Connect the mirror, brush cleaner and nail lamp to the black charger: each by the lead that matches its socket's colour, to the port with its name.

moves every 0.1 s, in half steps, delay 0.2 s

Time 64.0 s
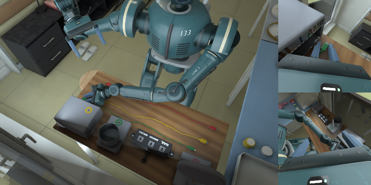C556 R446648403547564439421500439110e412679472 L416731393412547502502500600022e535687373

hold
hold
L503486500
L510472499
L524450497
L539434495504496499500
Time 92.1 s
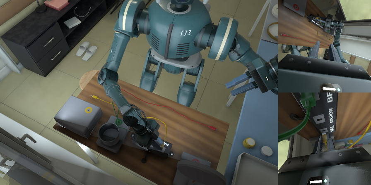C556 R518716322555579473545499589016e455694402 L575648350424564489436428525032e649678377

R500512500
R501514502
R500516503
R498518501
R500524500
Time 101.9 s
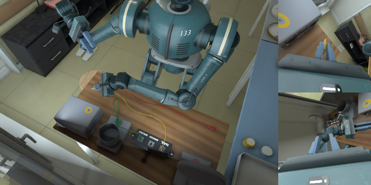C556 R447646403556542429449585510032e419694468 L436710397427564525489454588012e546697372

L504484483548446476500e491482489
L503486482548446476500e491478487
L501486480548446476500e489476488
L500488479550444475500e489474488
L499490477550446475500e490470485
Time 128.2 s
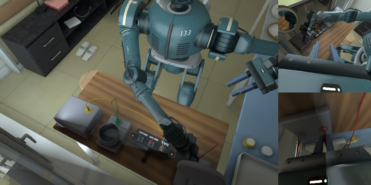C556 R554715308551584479538500592012e490672385 L575648350424564490487500599032e664654397

hold
R501508502502500499500
R503514500e502494499
R503516500e499490496
R500516500e499492496
R500516500502500499500e502496499
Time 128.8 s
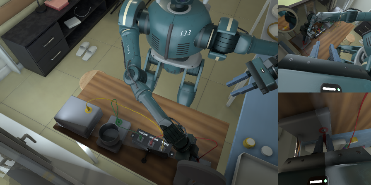C556 R554717308551584479538500592012e490671385 L575648350424564490487500599032e664654397

R499514498e503498500
R500512500e502496499
R500514500e502494499
R501520502e502492499
R500524500e504492499
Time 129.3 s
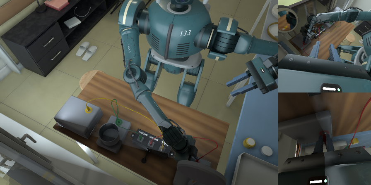C556 R554721308552583480538499592012e490670385 L575648351424564490487501599032e664654397

R500528500e506492500
R500530500e507496502
R498526501
R498524501
R500514500
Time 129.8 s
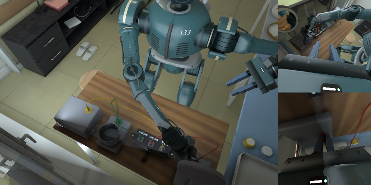C556 R554722308553582479538499593012e489666384 L575648351424564490487501599032e664654398

R500506500
R500500500
R500494500
hold
hold
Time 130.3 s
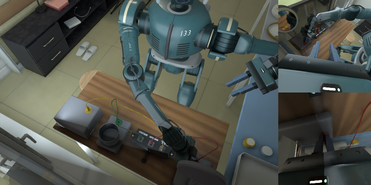C556 R554722308552583480538499593012e489666383 L575648350424564490487500599032e664654397

hold
R500494500
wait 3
R500498500500500500516
R500500500
hold
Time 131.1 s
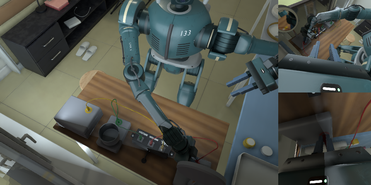C556 R554722308551584480538499592012e489666383 L575648350424564490487500599032e664654397

hold
hold
hold
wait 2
R494490502
R490476506
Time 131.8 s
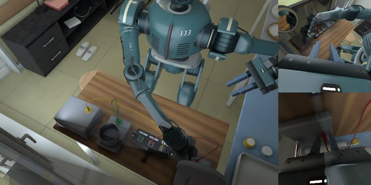C556 R554722308551584480538499592028e490666383 L575648350424564490487500599032e664654397

R482458510
R480440520
R477418531
R478400541
R483392547
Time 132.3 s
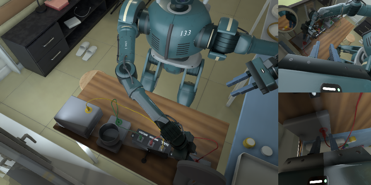C556 R551713310551584480538499592028e479661382 L575648350424564490487500599032e664654397

R487392549
R488402547
R487412543
R488428535
R487444528
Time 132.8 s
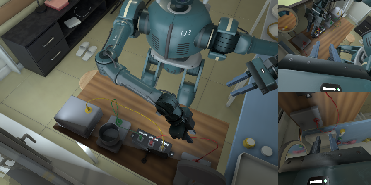C556 R546685323551584480538499592028e462645384 L575648350424564490487500599032e664654397

R486466518
R488482508
R493494501
hold
hold
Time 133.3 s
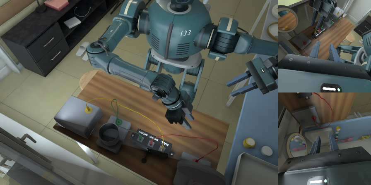C556 R542671330551584480538499592028e456638387 L575648350424564490487500599032e664654397

hold
hold
hold
hold
hold
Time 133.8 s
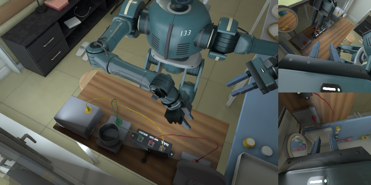C556 R542671330551584480538499592028e456638387 L575648350424564490487500599032e664654397

hold
hold
hold
hold
hold
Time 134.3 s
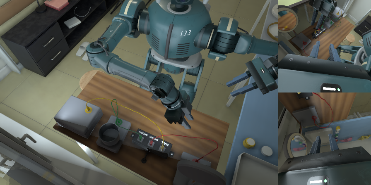C556 R542671330551584480538499592028e456638387 L575648350424564490487500599032e664654397

done
